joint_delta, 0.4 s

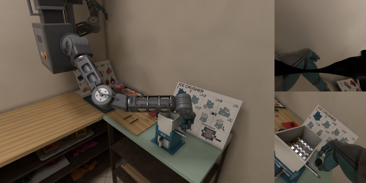R joints -7 50 40 63 74 -75 -62, 370 -737 1019, 0 0 -100, 97 22 0, 4, tips 4 33 125, 26 61 125, 7 44 70, -10 41 62. L joints 103 -20 53 87 -64 -115 -54, 532 393 1544, 0 0 -100, -100 0 0, 96, tips 15 12 123, 21 -106 124, 4 -106 125, -13 -107 122. Torso joints 617. Base. Camera -262 -1113 1551, 57 70 -42, 77 -63 0

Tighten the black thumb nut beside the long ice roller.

R500500500500500500501496t514509497i492493497m500500500r500500500 B500500500
